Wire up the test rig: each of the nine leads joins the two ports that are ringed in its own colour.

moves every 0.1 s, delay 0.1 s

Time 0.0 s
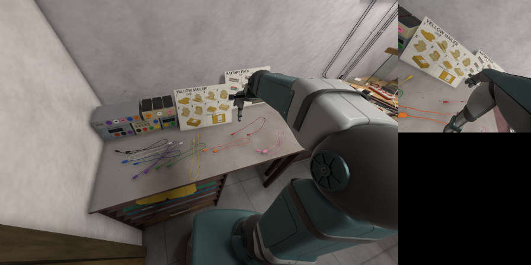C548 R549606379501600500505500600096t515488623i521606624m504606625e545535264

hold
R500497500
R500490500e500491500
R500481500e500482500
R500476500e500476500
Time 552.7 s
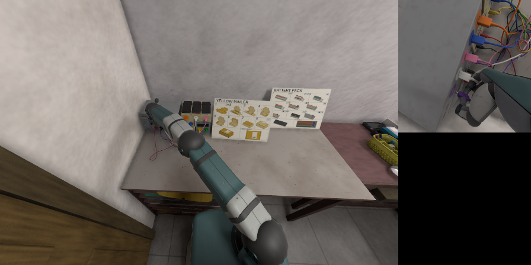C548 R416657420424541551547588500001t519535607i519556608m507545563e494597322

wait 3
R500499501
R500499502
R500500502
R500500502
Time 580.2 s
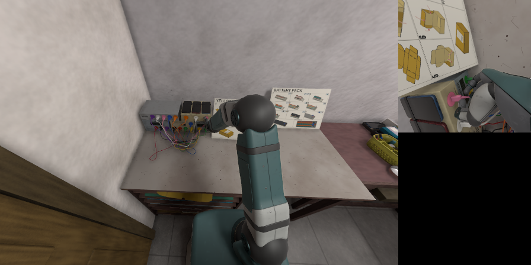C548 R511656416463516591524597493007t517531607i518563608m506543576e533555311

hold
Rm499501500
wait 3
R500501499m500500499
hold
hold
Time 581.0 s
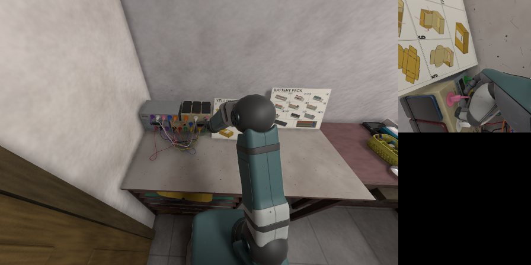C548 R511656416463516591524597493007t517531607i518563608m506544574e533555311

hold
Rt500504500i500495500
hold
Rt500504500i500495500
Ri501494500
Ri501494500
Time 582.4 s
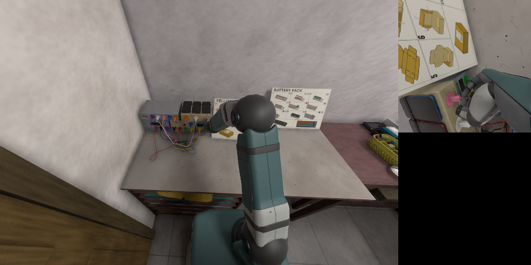C548 R511656416463516591524597493000t518536605i520550607m506544573e533555311

Rt503518490i504484488m500500497
Rt502518490m500500497
Rm500500497
Ri504484487m500500497
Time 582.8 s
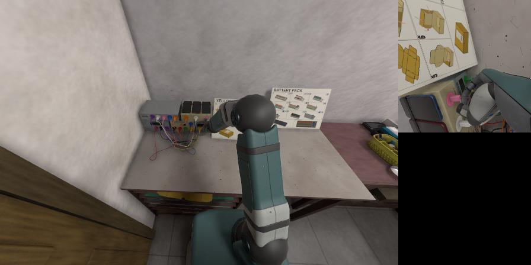C548 R511656416463516591524597493000t518538605i520548607m506544569e533555311

Rt502518489m500500497
Rm500500497
R500500499m500500497
hold
R500500498m500501498
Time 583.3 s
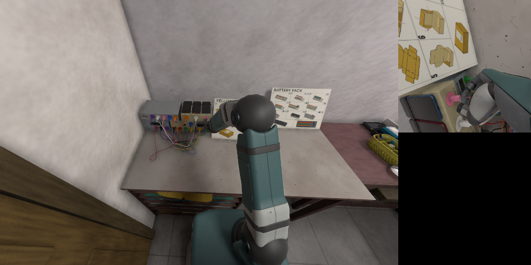C548 R511656415463516591524597493000t518539605i520549607m507544565e533555311

hold
R500499498
hold
Ri504483486
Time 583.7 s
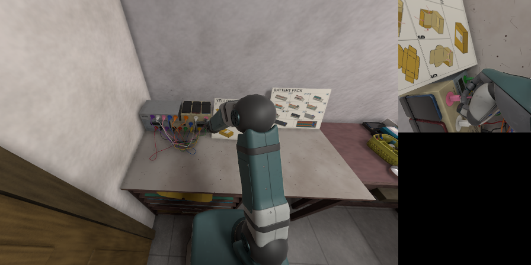C548 R511656415463516591524597493000t518539606i520549607m507545563e533554310

R501500498
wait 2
R500500500
R500499502
R500499503
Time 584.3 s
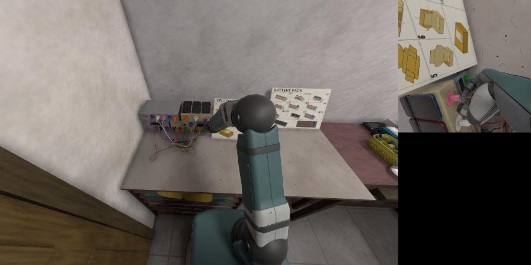C548 R511656415463516591524597493000t518539606i520549607m507545563e533554310

R501499504
R500500506
R500499507
R500499507
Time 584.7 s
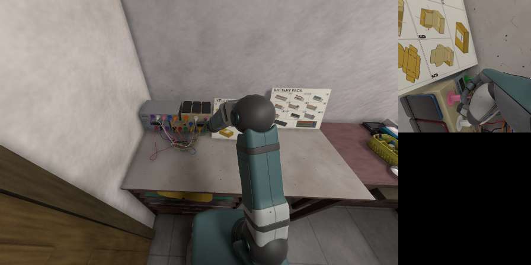C548 R511656416463516591524597493000t518539605i520549607m507545563e533555311

Ri504483487
hold
hold
R500499505
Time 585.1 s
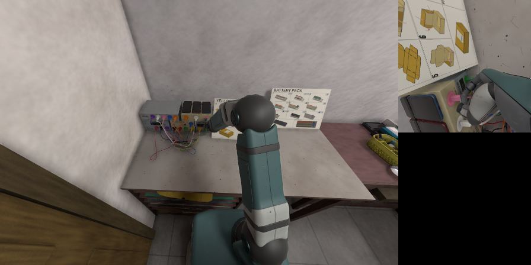C548 R511656417463516591524597493000t518539605i520548606m507545563e533555312

R500499503i504484488
R500500502t501512493i502490492m500500502
R499500502t500501498i500503498m500499504
R499500501t500493502i498513501m500497508
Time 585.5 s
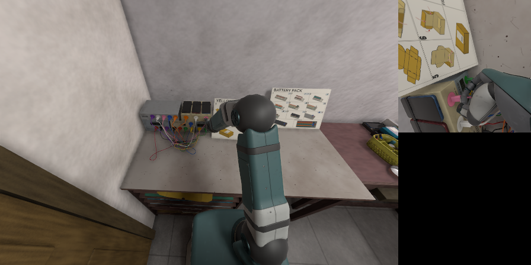C548 R512656416463516592524597493000t518539605i520549607m507545564e533555311

R498500501t500492502i498513501m500499509
Rt501492502i498512502
Rt500496501i499505501m499502505
Rt500499500i500501500m499501504
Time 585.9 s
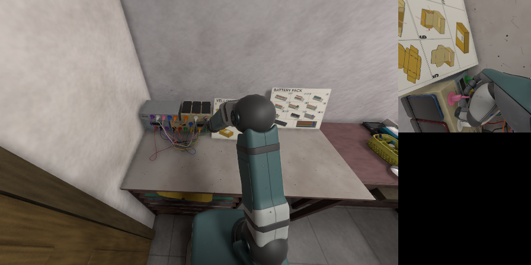C548 R511656416463516591524597493006t518531607i518562608m507543572e533555311

R500500499t500501500i500499500
hold
hold
Ri500499500
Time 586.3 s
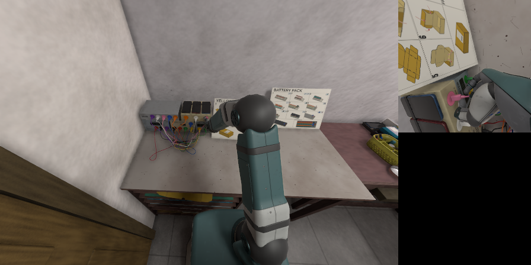C548 R511656416463516591524597493007t518531607i518564608m506543575e533555311

hold
R500500499t500499500
R501498492500499499500
R502496483499496496500t500496500i500503500m500501500
R498491473497489489500
R492486469495481483500m500500499
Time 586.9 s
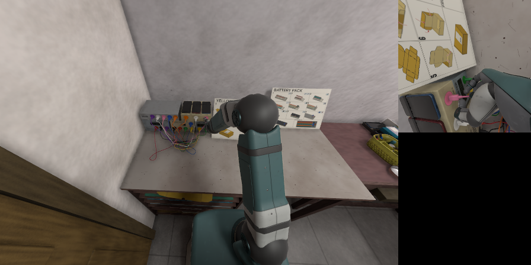C548 R511655412461517590526596493009t518530607i518564608m506544576e534553308

R486483473493475479500
R483483481492472478500
R481484486492471479500
R480484486492470480500
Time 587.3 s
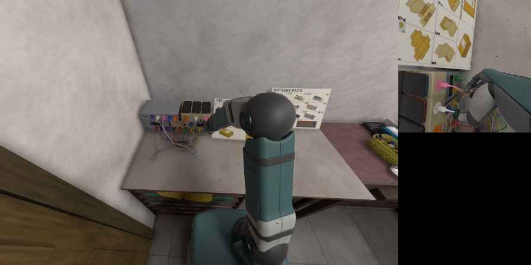C548 R507650402445534576549587496013t518527607i518566608m506544575e534546299

R480483486492469481500
R480483487492468482500
R480484488492467483500
R479484488491467485500
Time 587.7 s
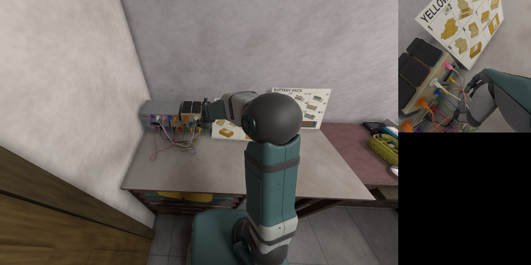C548 R498644394431562539571569516013t518527607i518566608m506544575e534545295

R479484487491466486500
R479485488491466487500
R479485488491466489500
R478485488491466490500
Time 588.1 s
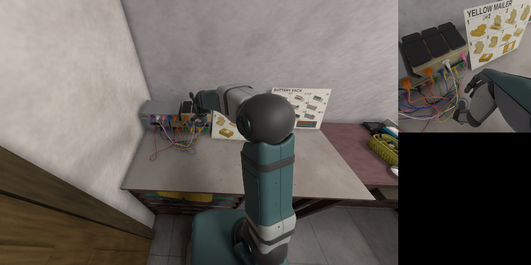C548 R490638388437578498570558543013t518527607i518566608m506544575e531546297

R479486488491466491500
R481487489491468493500
R486491492493475495500
R490494495495484497500
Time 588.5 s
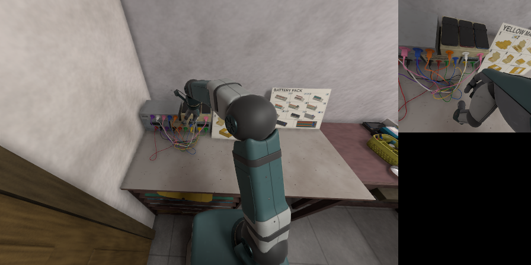C548 R483633382457582462551557564013t518527607i518566608m506544575e527549301

R495497497497492499500
hold
R500500500500500500500
hold
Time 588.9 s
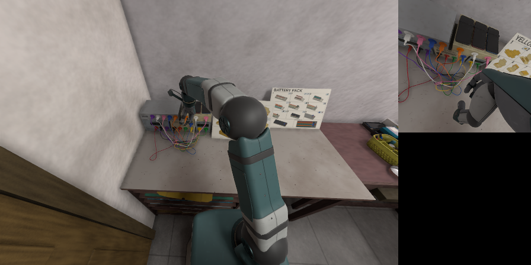C548 R481631380466581452543558569013t518527607i518566608m506544575e524551303

hold
hold
hold
hold
